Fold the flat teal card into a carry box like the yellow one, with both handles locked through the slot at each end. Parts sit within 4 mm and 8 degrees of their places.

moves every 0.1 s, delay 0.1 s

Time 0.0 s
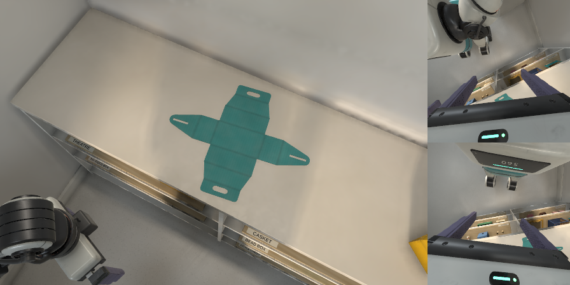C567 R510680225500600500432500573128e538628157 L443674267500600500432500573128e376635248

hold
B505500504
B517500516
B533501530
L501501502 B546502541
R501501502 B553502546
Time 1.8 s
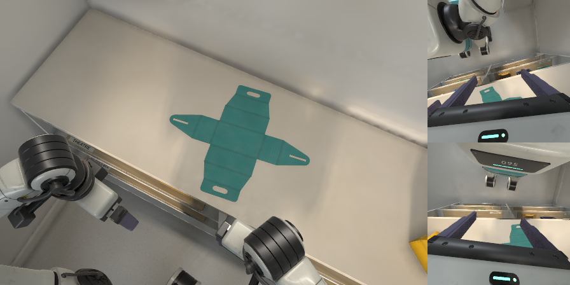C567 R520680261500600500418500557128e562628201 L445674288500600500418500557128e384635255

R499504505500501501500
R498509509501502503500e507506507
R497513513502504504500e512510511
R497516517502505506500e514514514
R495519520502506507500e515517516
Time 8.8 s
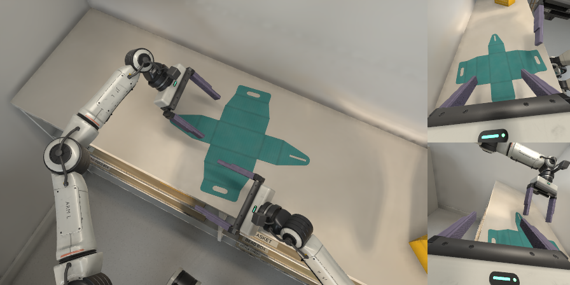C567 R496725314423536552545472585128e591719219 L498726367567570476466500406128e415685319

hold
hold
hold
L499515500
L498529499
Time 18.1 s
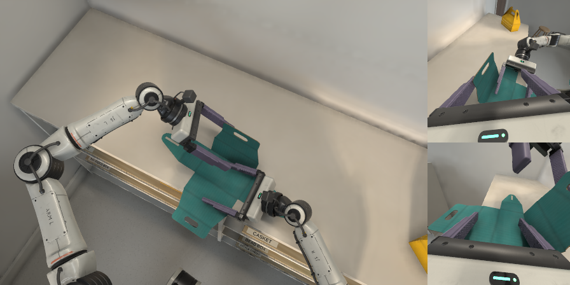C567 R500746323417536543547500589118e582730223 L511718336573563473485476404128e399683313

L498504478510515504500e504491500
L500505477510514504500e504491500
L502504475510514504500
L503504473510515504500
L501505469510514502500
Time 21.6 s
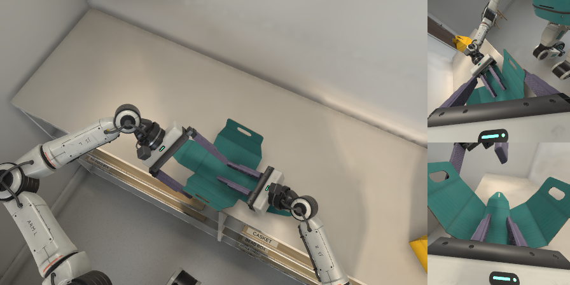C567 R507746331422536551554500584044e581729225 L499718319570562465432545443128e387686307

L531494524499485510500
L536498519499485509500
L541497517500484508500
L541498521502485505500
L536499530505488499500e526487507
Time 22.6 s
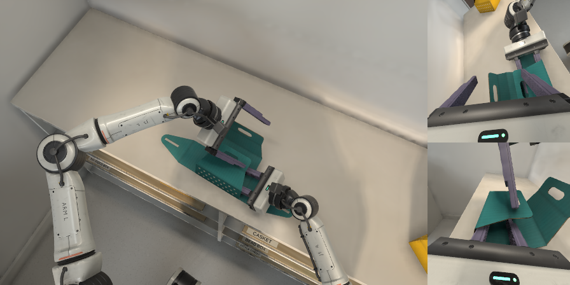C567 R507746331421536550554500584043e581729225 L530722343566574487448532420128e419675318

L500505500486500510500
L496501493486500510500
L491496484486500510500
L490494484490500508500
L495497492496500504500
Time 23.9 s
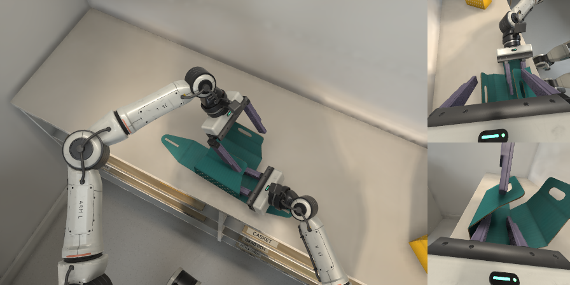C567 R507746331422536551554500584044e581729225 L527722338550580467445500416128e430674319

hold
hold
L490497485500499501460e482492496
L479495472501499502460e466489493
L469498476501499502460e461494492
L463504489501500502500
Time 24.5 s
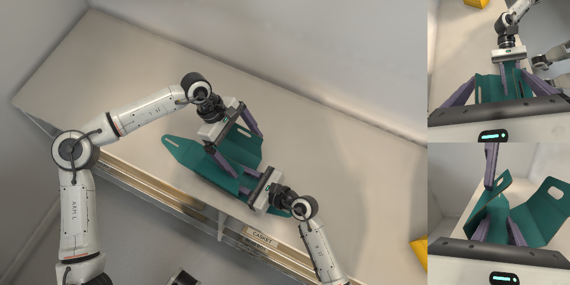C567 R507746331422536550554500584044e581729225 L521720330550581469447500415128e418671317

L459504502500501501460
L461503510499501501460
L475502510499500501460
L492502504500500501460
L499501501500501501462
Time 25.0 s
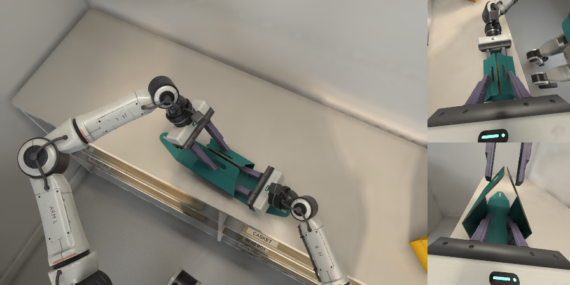C567 R507746331422536551554500584044e581729225 L504722332549581469447500415038e407674314

hold
L500500501500500500500
hold
hold
hold
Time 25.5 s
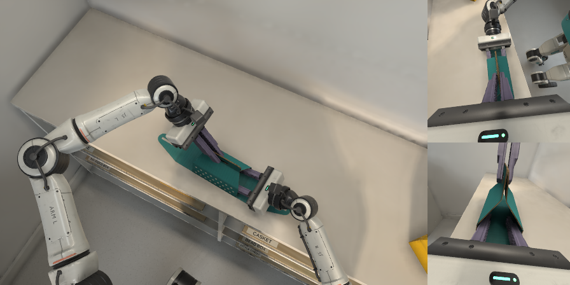C567 R507746331422536550554500584043e581729225 L504722332549582469447500415009e407674315

hold
L500500500
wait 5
L500499500
hold
hold
hold
L500502500
L500505500
L500507500
L500509500
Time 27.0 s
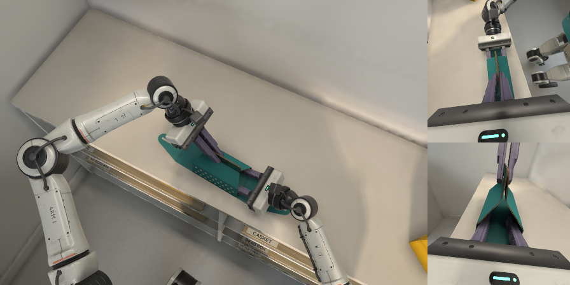C567 R507746331422536551554500584044e581728225 L504722332549582470447500415008e407674314

R500502499 L500510500
R500499499 L500510500
hold
R500499500
hold
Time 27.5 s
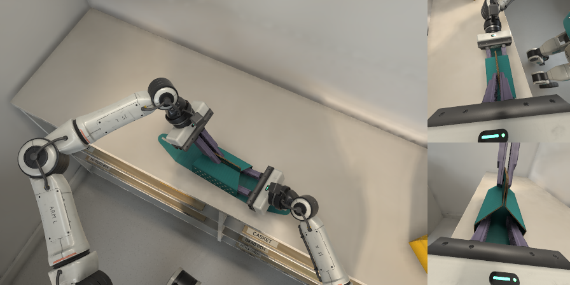C567 R507746330422537550554500584044e581728225 L504724332549582469447500415008e406675315

hold
R500500500 L499505500500500501497
hold
hold
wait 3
R511490492499498500470 L494496501
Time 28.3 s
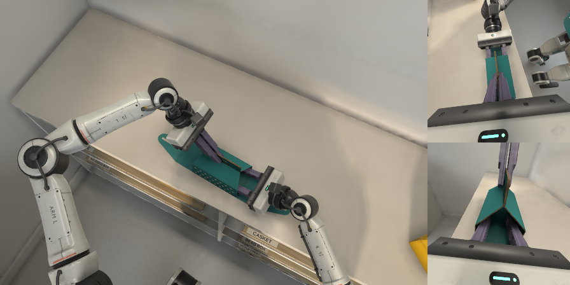C567 R507746330422537550554500584044e581728225 L504724332549582470447501415005e406675315

R522480485499497499500 L489489503500499501500
R528478482 L489487504
R530481482499498499500 L490490504500499501500
R532486482499498498500 L491491504499498500500
R533489482499498498500 L490492504e494496496
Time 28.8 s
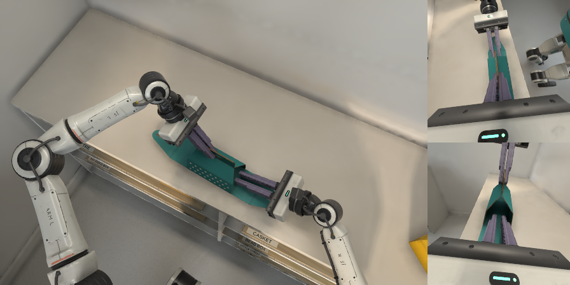C567 R522736321421540546551500586014e591722217 L499719334549582471449500414004e403674313

R534492482498498498500 L490492504500499500500
R535494483498498497500 L490492505500498500500
R535495484498498497500 L490492505500498500500
R535496484498498497500 L490492505
R535500484498498496500 L490492504500499501500
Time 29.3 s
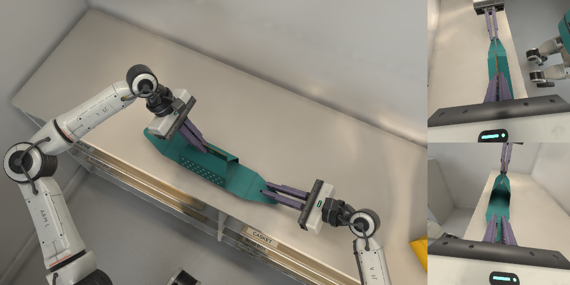C567 R541733311422546543548500588014e598718209 L493714337550582472451500413004e400673311

R533506485498498496500 L490493504500498501500
R525520490 L493494503
R516530494499499498500 L496496502
R507523497
R502507499 L499500500
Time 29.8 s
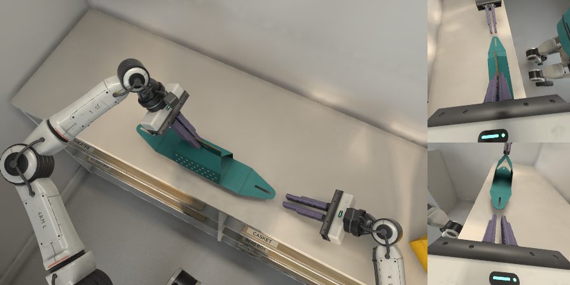C567 R552742306423550540546500589014e599719205 L490711338550582473453499412004e399673311

hold
hold
R491505502500501500500
R482509505500502500500
R476506509
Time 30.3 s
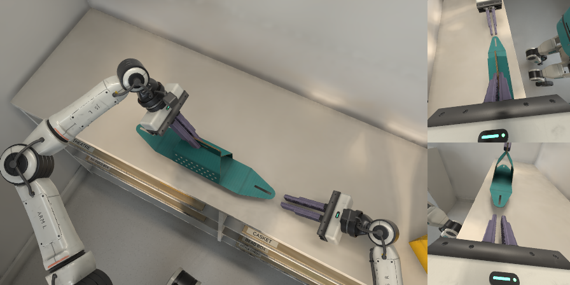C567 R549744307424550541547500588014e599720205 L490711338550582473453499412004e399673311

R475497512 L500501500
R479481510 L500507500
R485467508 L500515500
R482463510 L500521500500500499500
R474465513 L500524500
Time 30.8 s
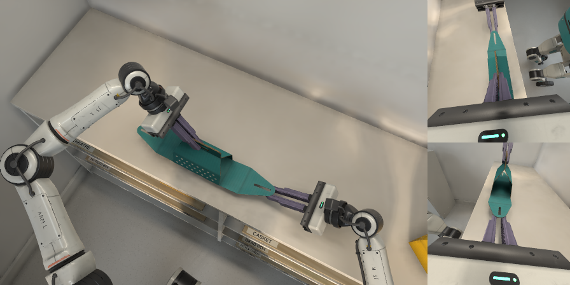C567 R538733312424550541548500588014e597716212 L490717338550582473453500412004e398675311

R467469516 L500521500
R465472518 L500516500
R463477520 L500511500
R462482520 L500510500
R461489520
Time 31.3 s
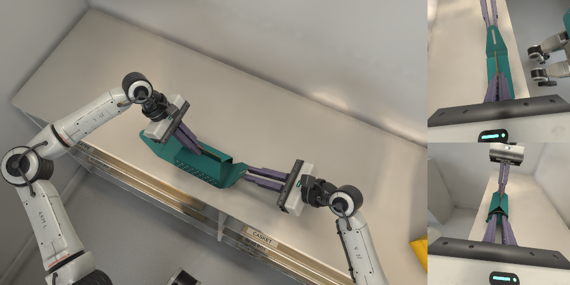C567 R518719323424550541547500588014e589707226 L490724338551582473453500412004e397678311

R465495519
R479498512
R493500504
L499503500
hold
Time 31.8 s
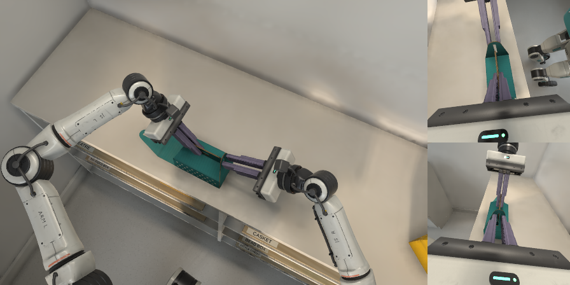C567 R509717328424550541547500588014e583706233 L490725338551582473453500412004e397678311

hold
R498501502 L499504500
R495502503 L499505500
R490504505
R488505506
R488505506
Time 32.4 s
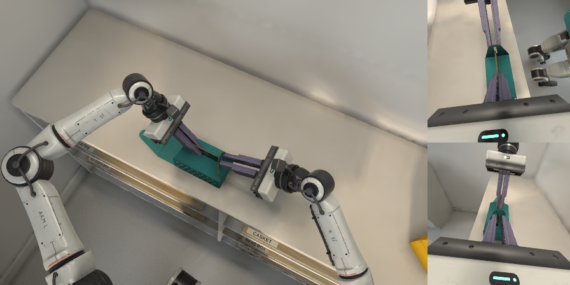C567 R506718330424550541547500588014e581706234 L490725338551582473453500412004e396678311

R490505506
hold
R498501502
hold
L499504499500500501500
hold
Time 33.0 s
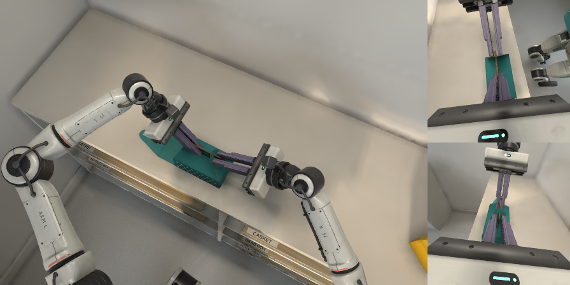C567 R503720331424550541547500588014e579706236 L490725338551582473453501412004e396678311

hold
R500501501500500501497 L499504499500500501510
hold
hold
R500501500500500500497
hold
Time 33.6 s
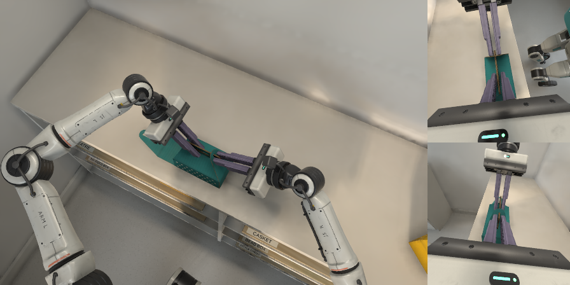C567 R503720331423550541547501588006e579707236 L490726338551582473453500412015e396678311

R500500500500500500497
hold
hold
L498499501
R500499501 L487489507498500498500
R501498500500500500507 L476479513497500494500e489500493
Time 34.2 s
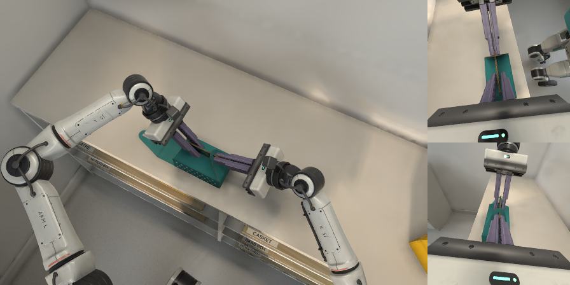C567 R503720332423550541547500588004e579707236 L489725338551582473453500412014e395679311

R509495496e508496494 L470485515496500490500
R519492491 L469498515494500488500
R528489486500500500500 L472509514493500488500
R534488482 L476513512494500489500
R537486480 L481514509495500490500
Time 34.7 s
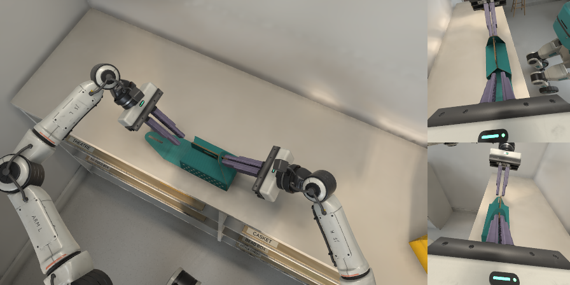C567 R512716327424550542548500588004e587705229 L474722347566567465453500412014e388685307

R537487481 L485515508496500492500
R535488482 L486521508496500493500
R532490483 L487528507496500493500
R524492488 L488535506497500494500
R515495493 L491536505498500495500
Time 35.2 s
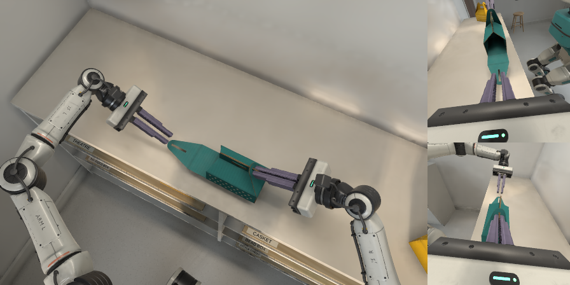C567 R529710317424550541548500588004e594704221 L466732351574554460453500412014e388690308

R506498497 L495524503
hold
hold
R500500500
L501501499
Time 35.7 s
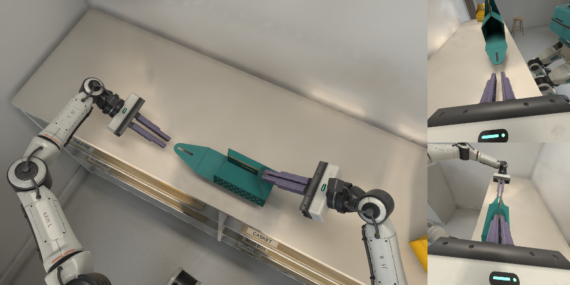C567 R533708315424550541547500588004e595703219 L464742352577550459453500412014e390694309

L509503494
L517503490
R500503500 L522496488
R500506500 L523486488e498492498
R500514500 L520473490
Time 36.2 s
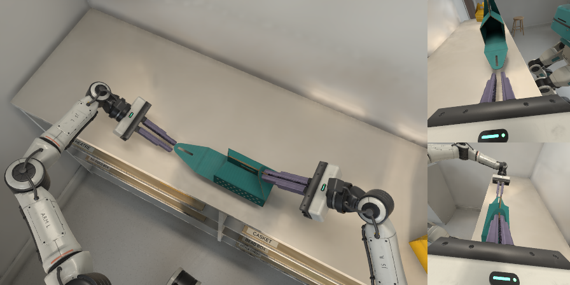C567 R533709315424550541547500588004e596704218 L471742348576550459453500412014e388692308

R500521500 L518464491
R500523500 L525465487
R500521500 L533469483
R500513499500500499500 L537473481
R499505499501500499500 L538475481
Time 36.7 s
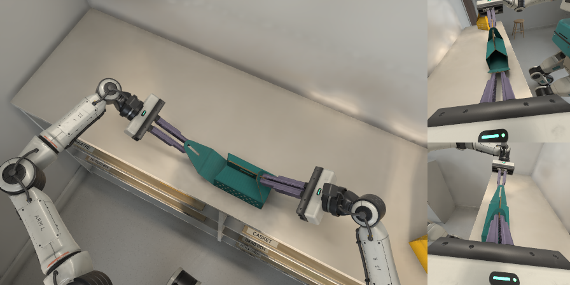C567 R533719315423549541547500588004e596709217 L483726341576550460453500412014e388689308

L539481480
R500501500 L539489480e512491507
L535495483e513491507
L528499486
L521503489
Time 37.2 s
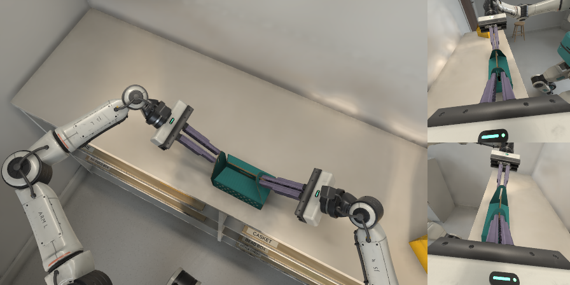C567 R533720315424549542547499588004e596710216 L505717329576550459453500412014e395684311

L516504492
L512505494
L509506496
L506504498
L500501500
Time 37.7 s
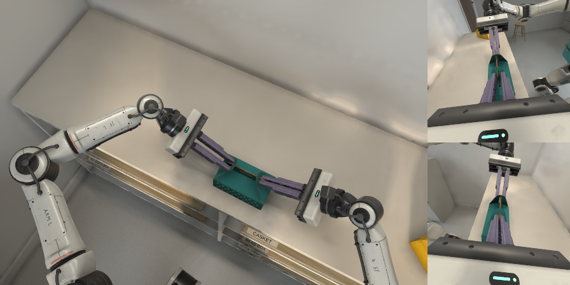C567 R533720315424550542547499588004e596710216 L512719326576550459453500412015e398684313

L490494505
L481488510
L485490508
L494497503
R500501500
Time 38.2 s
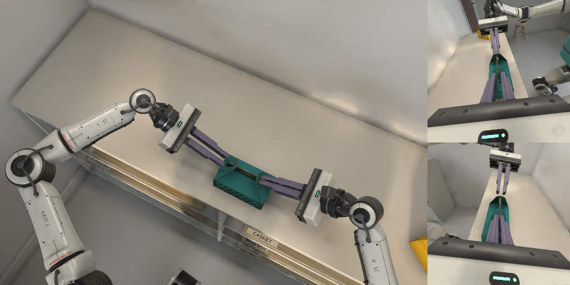C567 R533720315424549542548499588004e596710216 L507716328577550460453500412014e395684311

hold
R500501500500500500531 L500500500500500500521
hold
hold
hold
hold
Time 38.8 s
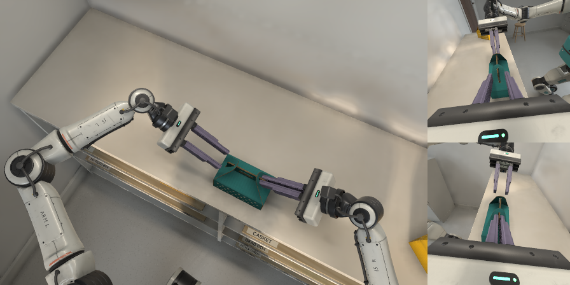C567 R533720315424550542548499588027e596710216 L507716328577550459453500412035e395684311

hold
R502497499 L499498501
R513484493 L493488504
R525469487 L486477507
R530462484 L483472509e496492496
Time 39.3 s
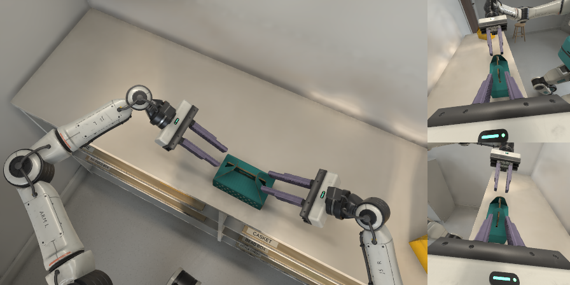C567 R539713312424549542548499588035e598707214 L504711330577550460453500412035e394683311

R528466485 L484474508e498491497
R518479491 L490484505
R506493497
L500500500
L500500500
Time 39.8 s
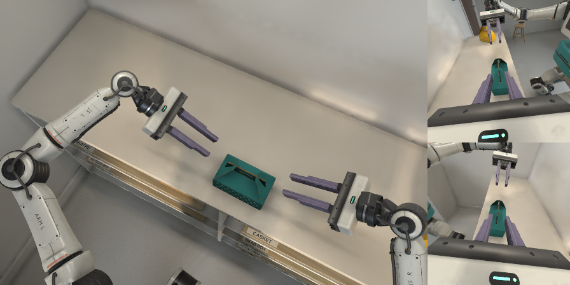C567 R547704307424550542548499588035e600702211 L499704333577550460453500412035e393681310

hold
hold
hold
hold
hold
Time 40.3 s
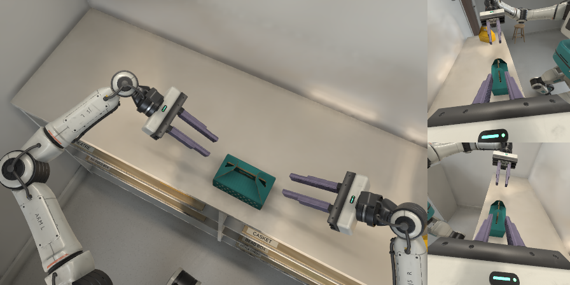C567 R546704307424549542548499588035e600702211 L499704333577550459453500412035e393681310

hold
hold
hold
hold
hold
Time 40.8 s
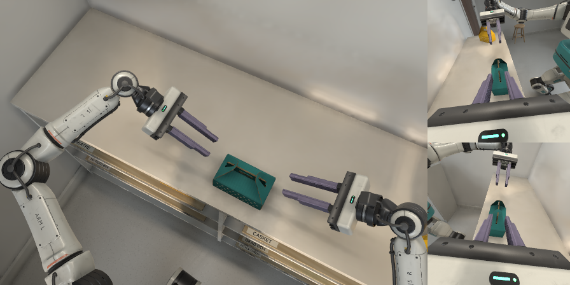C567 R546704308424550542548499588035e600702211 L499704333577550459453500412035e393681310

done
